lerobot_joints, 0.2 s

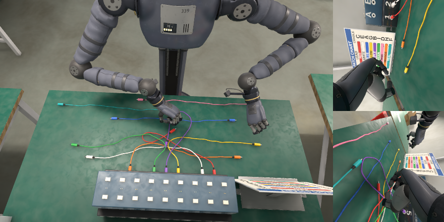R joints 24 37 -70 123 19 -53 -16, 362 -14 862, 43 -4 -90, 7 100 0, 10, tips 18 29 107, 17 65 108, 7 44 74, -10 41 66, -22 39 60. L joints -1 71 -45 131 -14 -75 43, 388 388 909, 19 67 -72, -96 28 0, 10, tips 18 -29 107, 18 -65 108, 6 -43 74, -10 -40 66, -21 -39 60. Torso joints 787. Base. Camera 791 -37 1760, -49 1 -87, -2 100 2
{"right_j1.pos": 24.0, "right_j2.pos": 36.7, "right_j3.pos": -70.4, "right_j4.pos": 122.6, "right_j5.pos": 19.2, "right_j6.pos": -53.2, "right_j7.pos": -15.8, "right_grip.pos": 10, "right_thumb_x.pos": 17.8, "right_thumb_y.pos": 29.3, "right_thumb_z.pos": 106.6, "right_index_x.pos": 17.5, "right_index_y.pos": 64.7, "right_index_z.pos": 108.0, "right_middle_x.pos": 6.6, "right_middle_y.pos": 43.9, "right_middle_z.pos": 74.2, "right_ring_x.pos": -9.9, "right_ring_y.pos": 40.5, "right_ring_z.pos": 65.8, "right_little_x.pos": -21.5, "right_little_y.pos": 39.2, "right_little_z.pos": 59.9, "left_j1.pos": -1.3, "left_j2.pos": 71.4, "left_j3.pos": -44.9, "left_j4.pos": 131.4, "left_j5.pos": -13.9, "left_j6.pos": -74.5, "left_j7.pos": 42.9, "left_grip.pos": 10, "left_thumb_x.pos": 17.6, "left_thumb_y.pos": -29.4, "left_thumb_z.pos": 106.6, "left_index_x.pos": 17.8, "left_index_y.pos": -64.6, "left_index_z.pos": 107.5, "left_middle_x.pos": 6.3, "left_middle_y.pos": -43.4, "left_middle_z.pos": 74.0, "left_ring_x.pos": -9.6, "left_ring_y.pos": -40.0, "left_ring_z.pos": 65.8, "left_little_x.pos": -21.5, "left_little_y.pos": -38.8, "left_little_z.pos": 59.8, "t1.pos": 786.8, "forward.pos": 0.0, "left.pos": 0.0, "turn_left.pos": 0.0}

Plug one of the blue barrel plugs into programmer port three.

{"right_j1.pos": 21.7, "right_j2.pos": 36.6, "right_j3.pos": -70.7, "right_j4.pos": 121.5, "right_j5.pos": 16.9, "right_j6.pos": -51.5, "right_j7.pos": -15.2, "right_grip.pos": 10, "right_thumb_x.pos": 17.4, "right_thumb_y.pos": 29.2, "right_thumb_z.pos": 106.9, "right_index_x.pos": 16.8, "right_index_y.pos": 64.6, "right_index_z.pos": 107.8, "right_middle_x.pos": 6.6, "right_middle_y.pos": 44.0, "right_middle_z.pos": 74.4, "right_ring_x.pos": -9.9, "right_ring_y.pos": 40.6, "right_ring_z.pos": 65.8, "right_little_x.pos": -21.4, "right_little_y.pos": 38.6, "right_little_z.pos": 59.6, "left_j1.pos": -1.3, "left_j2.pos": 71.4, "left_j3.pos": -44.9, "left_j4.pos": 131.5, "left_j5.pos": -13.9, "left_j6.pos": -74.6, "left_j7.pos": 43.0, "left_grip.pos": 11, "left_thumb_x.pos": 18.1, "left_thumb_y.pos": -29.2, "left_thumb_z.pos": 106.6, "left_index_x.pos": 17.8, "left_index_y.pos": -64.0, "left_index_z.pos": 107.5, "left_middle_x.pos": 6.3, "left_middle_y.pos": -43.5, "left_middle_z.pos": 74.2, "left_ring_x.pos": -9.7, "left_ring_y.pos": -40.6, "left_ring_z.pos": 65.1, "left_little_x.pos": -21.3, "left_little_y.pos": -38.8, "left_little_z.pos": 59.9, "t1.pos": 786.8, "forward.pos": -0.1, "left.pos": 0.0, "turn_left.pos": 0.0}
